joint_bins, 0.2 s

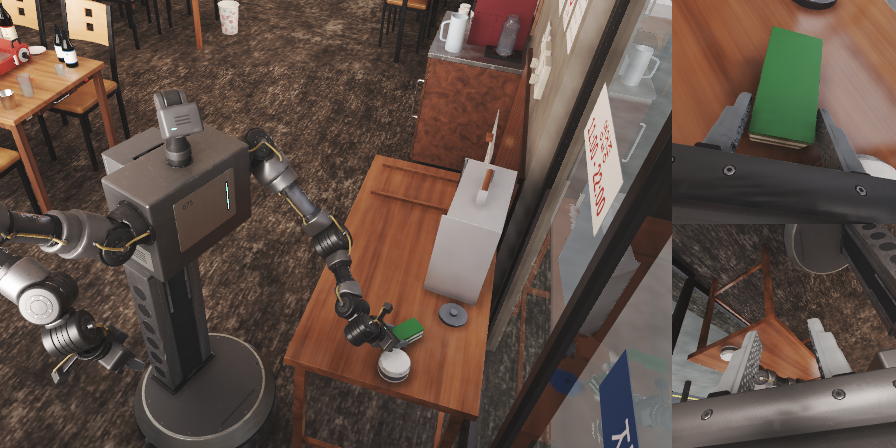R joints 10 134 -21 132 -31 45 -128, 301 -410 390, 0 44 -90, -100 1 0, 46. L joints 46 12 -67 61 9 -99 -75, 644 269 34, 29 71 -64, 93 -37 0, 61. Torso joints 771. Base. Camera 1003 -757 1411, -39 64 -66, 82 57 7

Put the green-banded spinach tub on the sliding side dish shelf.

128 128 128 128 128 128 128 107 127 127 128 123 128 133 129 142 128 128 128 128
